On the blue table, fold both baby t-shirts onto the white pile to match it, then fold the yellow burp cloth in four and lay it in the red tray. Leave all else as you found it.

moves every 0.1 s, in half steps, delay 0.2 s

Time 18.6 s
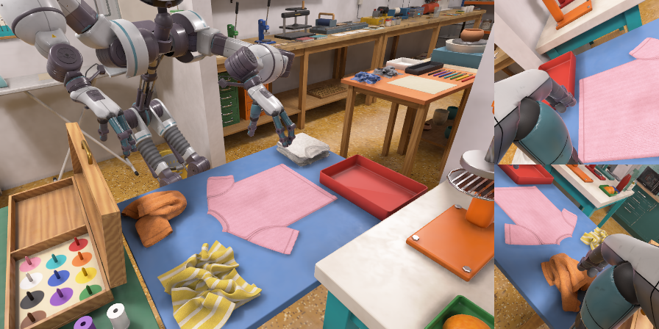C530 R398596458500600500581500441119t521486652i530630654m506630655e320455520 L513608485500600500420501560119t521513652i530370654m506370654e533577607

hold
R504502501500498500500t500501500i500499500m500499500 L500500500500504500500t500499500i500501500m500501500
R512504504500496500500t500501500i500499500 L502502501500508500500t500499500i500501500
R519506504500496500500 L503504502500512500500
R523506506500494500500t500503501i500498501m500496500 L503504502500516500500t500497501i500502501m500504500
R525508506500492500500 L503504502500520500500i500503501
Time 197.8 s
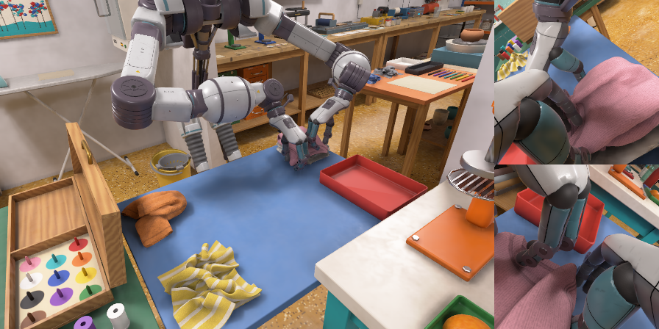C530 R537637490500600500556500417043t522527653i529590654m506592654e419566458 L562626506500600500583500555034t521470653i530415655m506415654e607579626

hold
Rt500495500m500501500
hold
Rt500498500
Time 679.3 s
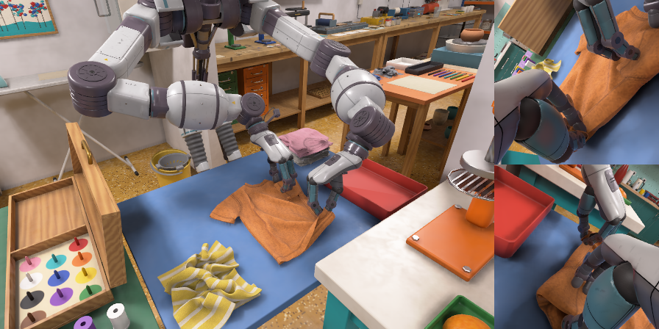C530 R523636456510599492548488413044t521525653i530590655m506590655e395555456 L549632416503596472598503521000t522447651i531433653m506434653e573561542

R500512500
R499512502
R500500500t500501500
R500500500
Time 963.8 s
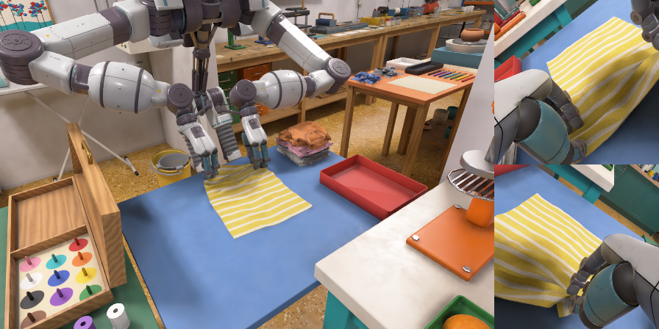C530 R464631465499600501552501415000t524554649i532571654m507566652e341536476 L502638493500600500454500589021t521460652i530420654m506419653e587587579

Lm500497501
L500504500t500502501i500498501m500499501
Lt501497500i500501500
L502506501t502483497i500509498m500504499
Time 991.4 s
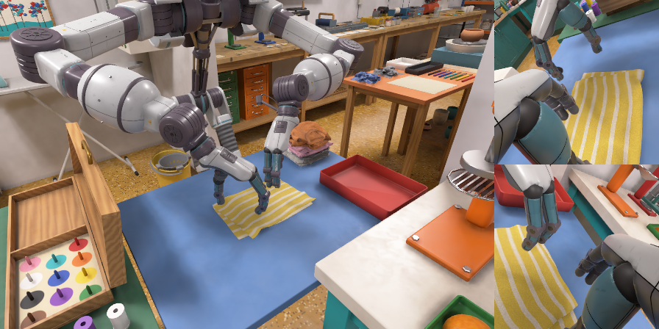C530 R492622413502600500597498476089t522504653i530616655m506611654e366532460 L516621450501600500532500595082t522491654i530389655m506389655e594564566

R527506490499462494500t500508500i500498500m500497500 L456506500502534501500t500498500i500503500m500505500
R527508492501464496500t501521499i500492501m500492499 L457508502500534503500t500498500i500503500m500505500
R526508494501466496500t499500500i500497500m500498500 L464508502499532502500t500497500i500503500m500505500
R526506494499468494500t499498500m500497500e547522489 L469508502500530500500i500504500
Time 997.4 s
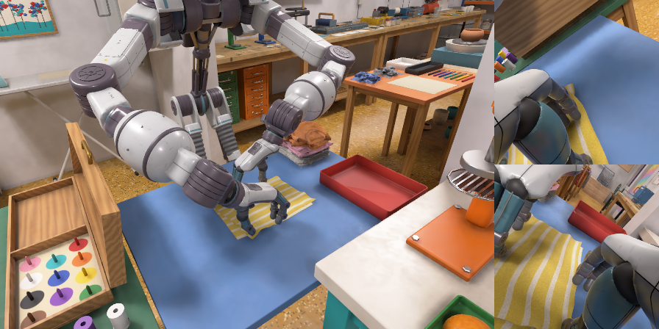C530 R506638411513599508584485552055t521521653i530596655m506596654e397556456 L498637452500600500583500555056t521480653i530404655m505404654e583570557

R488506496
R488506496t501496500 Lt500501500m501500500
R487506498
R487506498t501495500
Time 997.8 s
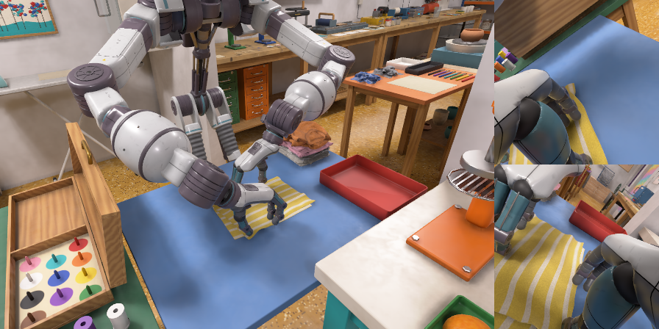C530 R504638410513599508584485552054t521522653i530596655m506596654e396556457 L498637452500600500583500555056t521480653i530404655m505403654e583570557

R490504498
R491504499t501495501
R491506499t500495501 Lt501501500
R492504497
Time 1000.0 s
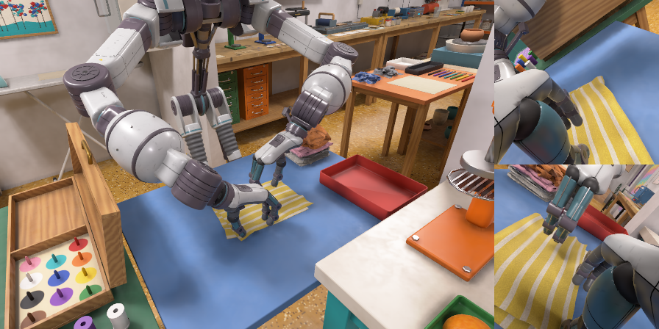C530 R501638409512599508584485552057t521519653i530596655m506596654e393556457 L513627442493600496583508555031t522465652i529416653m506410654e586567557

Rt500498501 L547512462498500503500t500496499i500503499m500501499
L543514464496498502500t501487498i500509498m500504499
L537514465496498502500t500499500i500502500m500503500e484502484
L531514470498500503500t500500501i500501501m500504501e484500484
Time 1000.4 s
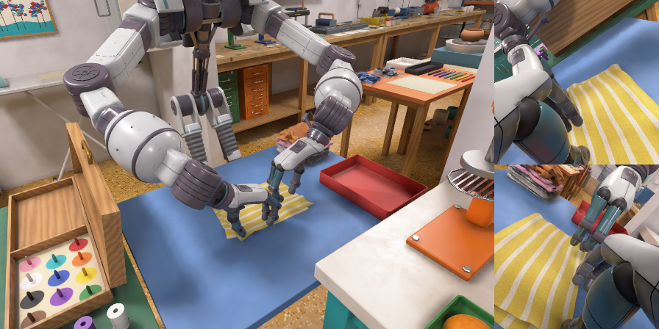C530 R501638409512599508584485552057t522519653i530596655m506596654e393556457 L524628433489599494583512554031t522467653i529417654m506415654e582569555

Rt499498500 L526512474t499503501i500498501m500499500
L517510483499500502500t501491498i500506499m500502499
L509504491t500501500i500501500m500501500
Lt500494499i500505499m500504500
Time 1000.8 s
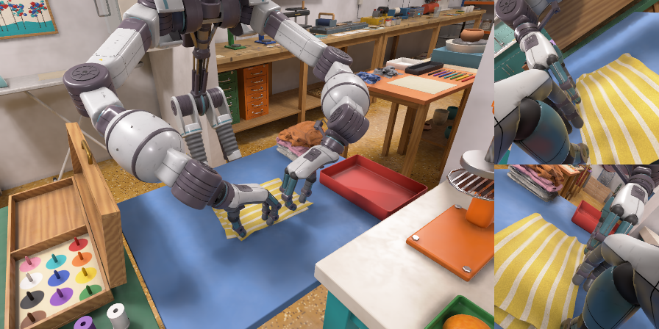C530 R501638409512599508584485552056t522519654i530596655m506596654e393556457 L531631427487599493582515554025t522465653i529419655m506418655e578569551

Rt499498500 Lt499505502i500497501m500501501
Lt500503501
L501504498
L501506498
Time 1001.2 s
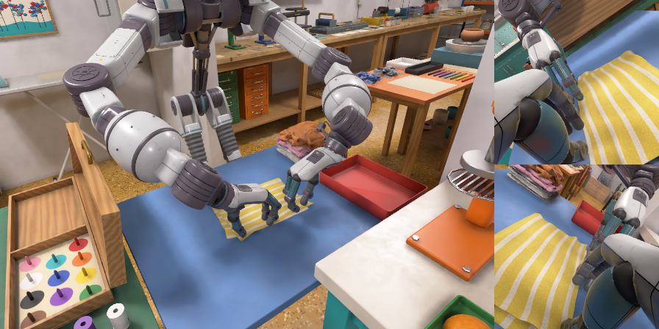C530 R501638409512599508584485552056t521519654i530596655m506596654e393556457 L532631426486599492582516554018t522460652i529423654m506420654e578570551

L501510498498500499500
L504512498
L504514498
Rt500499499 L504514498500498500500
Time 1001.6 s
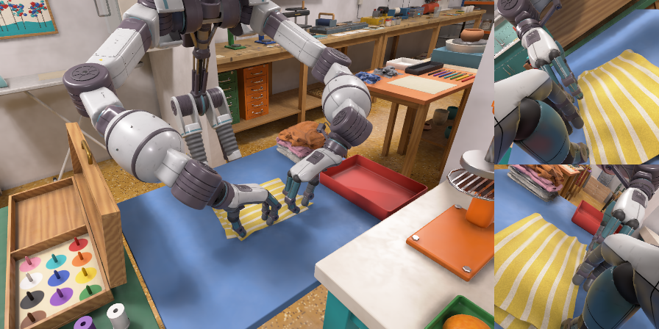C530 R501638409512599508584485552056t521519653i530596655m506596654e393556457 L532632425487599491582516554024t522464653i529420655m506420655e577570551

L503514500
L503512500
L503508500
hold
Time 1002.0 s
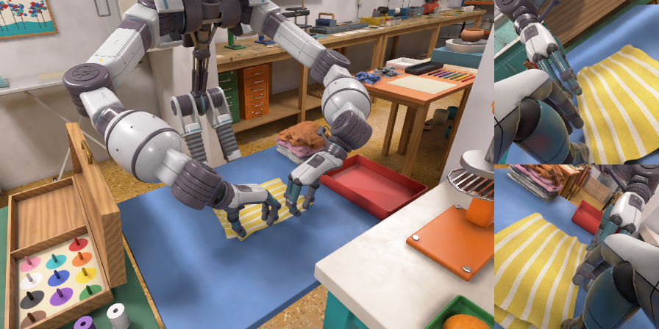C530 R501638409512599508584485552056t521520653i530596655m506596654e393556457 L533635425487599491582516555024t522464653i529420655m506420655e577572551

Rt500499501
hold
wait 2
L500504497
hold
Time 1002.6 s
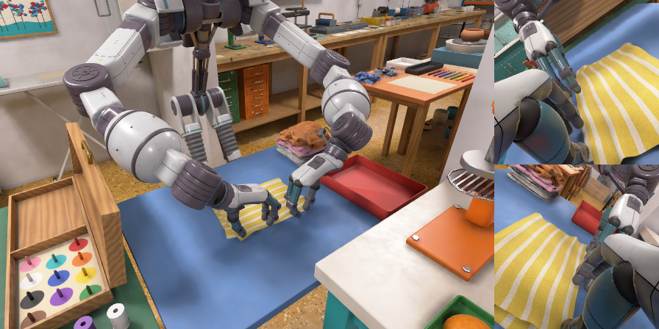C530 R501638409512599508584485552056t521520653i530596655m506596654e393556457 L534636425487599491582516555024t522464653i529420655m506420655e577572551

L500502500
L500502500
hold
L498504499t499500500
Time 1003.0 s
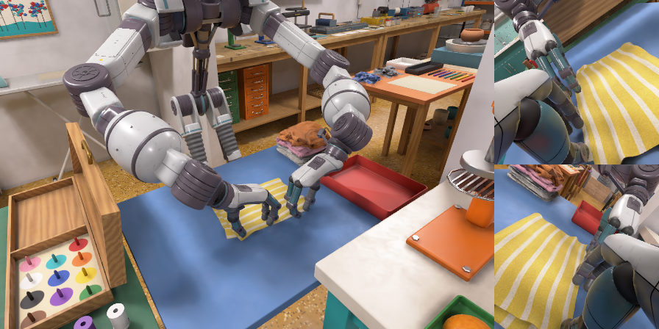C530 R501638409512599508584485552056t521520653i530596655m506596654e393556457 L534636425487599491582516555024t522464653i529420655m506420655e576572551

hold
hold
hold
Lt500501500
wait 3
R497504498
R495504497
R492506497
R492506497
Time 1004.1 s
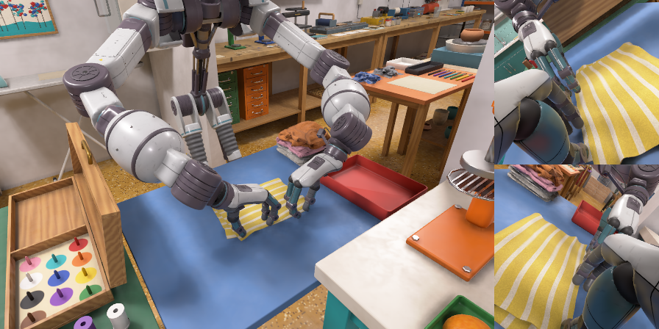C530 R500638409512599508584485552056t521520653i530596655m506596654e393556457 L533636425487599491582515555024t521464653i529420655m506420655e576572551

R491506496
R491504496t500497501
R488506496t500496501 Lt501501501
R490506498t500495501
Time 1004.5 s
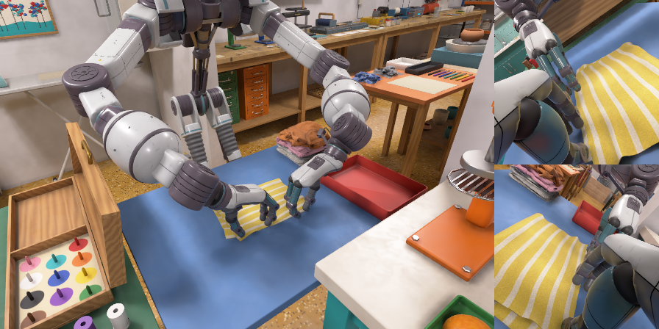C530 R499638409513599508584485552054t521522653i530596655m506596654e392556457 L533636425487599491582516555024t521464653i529420655m506420655e576572551

R491506496
R491506496t501493500
R489506495 Lt500502500
R488506496t501493500 Lt500503500
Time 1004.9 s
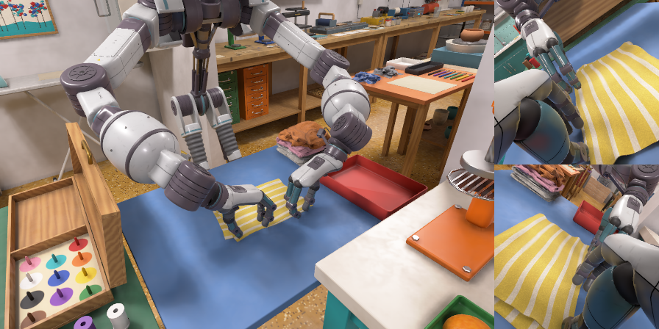C530 R497638408513599508584485552053t521522654i530596655m506596654e391556457 L533636425487599491582516555023t522463653i529420655m506420655e576572551

R490506498t501494500
R492506497
R492506497t501495500
hold
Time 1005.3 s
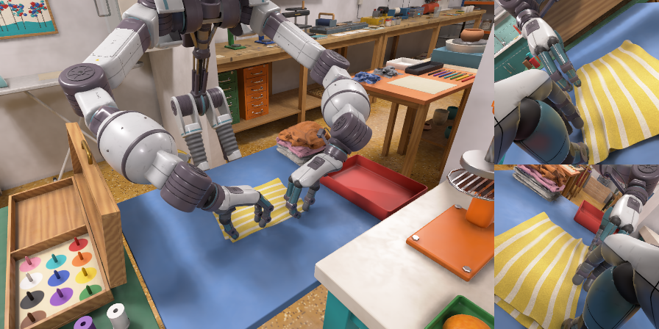C530 R495638408513599508584485552056t521520653i530596655m506596654e390556458 L533636425487599491582516555023t521464653i529420655m506420655e576572551

hold
Lt500503501
Rt502496501
hold
R498498499 L503496500t500504501i500499500m500499500
R497486500t501497500 L503482500
R497474500t501498500 L501470498t500504500i500498500m500498500
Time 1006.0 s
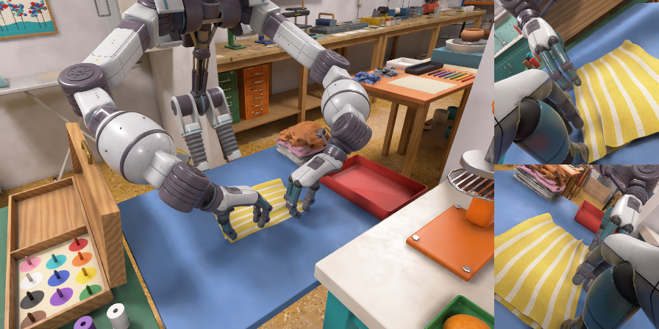C530 R495638408513599508584485552057t521519653i530596655m506596654e389556458 L533636425487599491582516555023t521464653i529420655m506420655e576572551

R499468504498502499500t499502499 L498468499501502498500t500500499
R498472520499504502500t499504500 L496476502502504497500t500500499i500498500m500498500
R496478541498504503500t499506499i500497500m500499500 L492482501502506497500t500502500i500496500m500496500
R494486557498506503500t500501500i500499500e448476507 L490488500503506495500t500502500i500497500m500497500
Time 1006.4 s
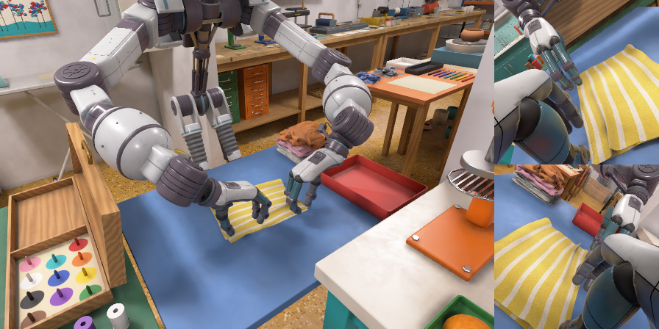C530 R494634408513599508585485551059t522516654i530596655m506596654e387554458 L534631425488599491582515555029t521468654i529418655m506418655e578570551

R495492570499506504500t500501500 L487494501503506495500t500505500i500495500m500495500
R498494572499506504500 L480496498503508495500t500502500i500498500m500498500
R501498572497506505500 L472500495503508495500t500504500i500496500m500496500
R503500568497506505500 L464500489503508495500t500501500i500499500m500499500
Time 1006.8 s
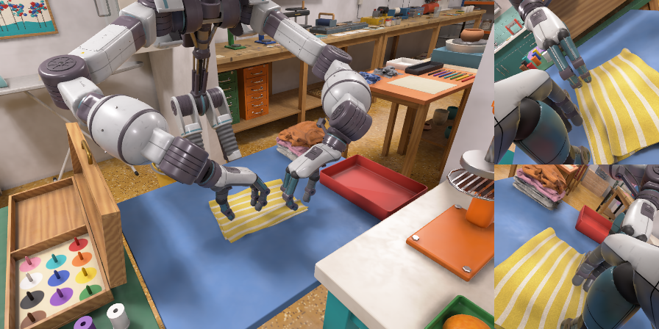C530 R493630419510599505587489548055t522520653i530595655m506595654e377549459 L532628425491599494585511551035t521470653i530415655m506414655e577567549

R507502566499504504500 L458500487503506495500t500504500i500496500m500496500e474486472
R511502561499504504500 L453500487502506494500t500502500i500498500m500499500e473486469
R511502554499506504500 L452500488502508494500t500505500i500495500m500496500e471488472
R511504550499504504500 L453506491503508495500t500501500i500499500m500499500e468494473
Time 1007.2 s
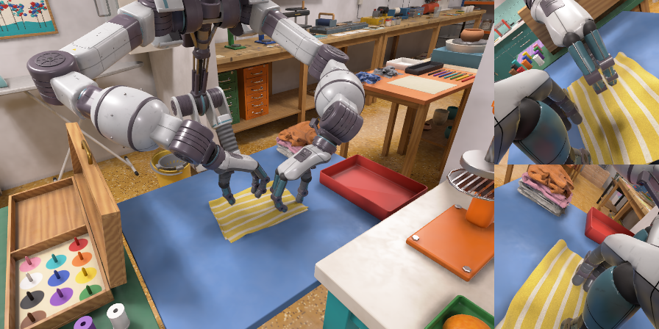C530 R494630434506600502589493545054t522520653i530595655m506595654e370547461 L524628424494600497588507547041t521473653i530411655m506411655e572565543

R513504541499504504500 L454504489502506494500t500504500i500496500m500496500e470492474
R512506535499504504500 L458506490502504494500t500501500i500499500m500498500
R510506527499504504500 L461506492502504497500t500503500i500497500m500497500
R506506519 L475504494502504497500
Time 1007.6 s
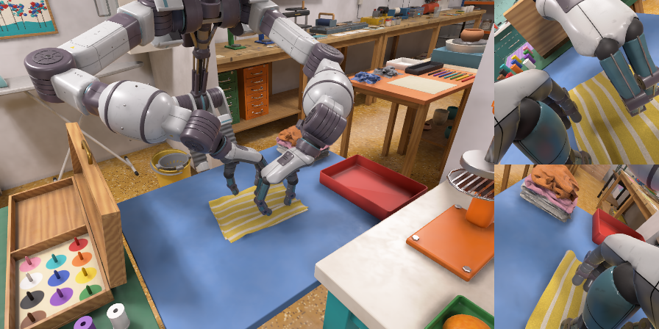C530 R496631444503600501591497541054t522520653i530595655m506595654e369545461 L515629421498600499591502542048t521476653i530408655m506408655e566563537

R504504508499500502500 L487502498
hold
hold
hold
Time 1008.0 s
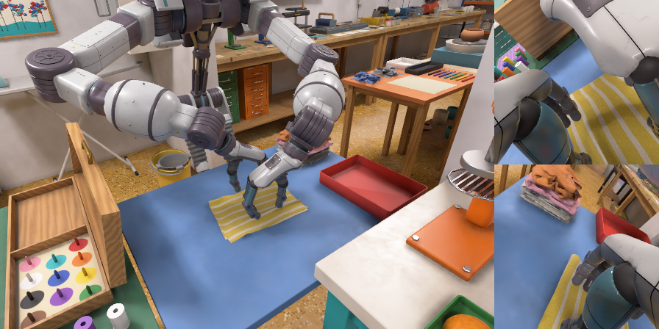C530 R498632448500600500592500540054t522520653i530595655m506595654e370545461 L509629420501600500592499540053t521479653i530405655m506405655e561562534

R500504500 L500506500
R498508499 L498510499t501501500
R498512499e501498498 L498514499
R500514500 L500514497
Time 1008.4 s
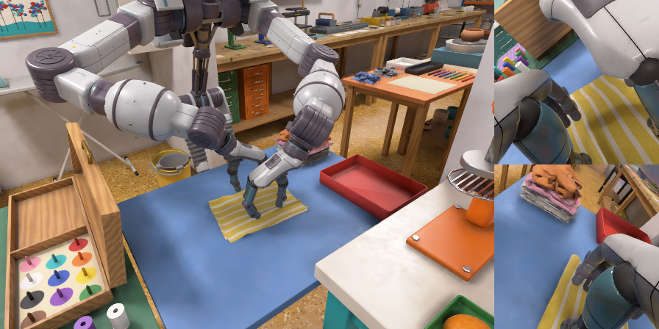C530 R498632448500600500592500540054t522520653i530595655m506595654e370545461 L509630420501600500592499540053t521479653i530405655m506405655e561563534

R500514500 L501516498499500502500
R499516502i500501500m500501500 L501516498t500501500i500499500m500499500
R498516499 L500516500
R498516499 L496516499
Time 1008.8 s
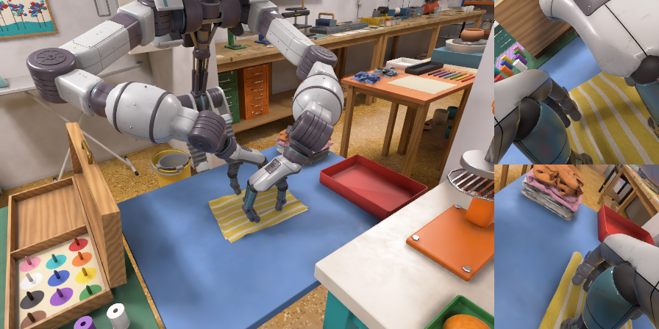C530 R498635448500600500592500540054t522520653i530595655m506595654e370546461 L509633420500600500592500540054t522479653i530405655m506405655e560564534

R500512500 L498514499
R499510502 L498512499
R500506500
hold
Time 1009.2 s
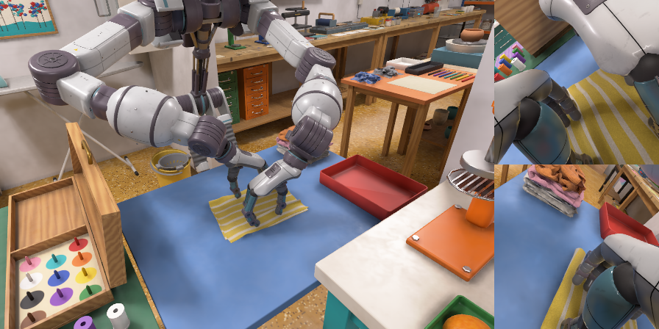C530 R497638448500600500592500540055t522520653i530596655m506596654e371547461 L509636420500600500592500540056t521480653i530404655m506404655e559566534

Lm500499500
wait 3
R500502500 Lm500499500
R500504500 L500504500
R500506500
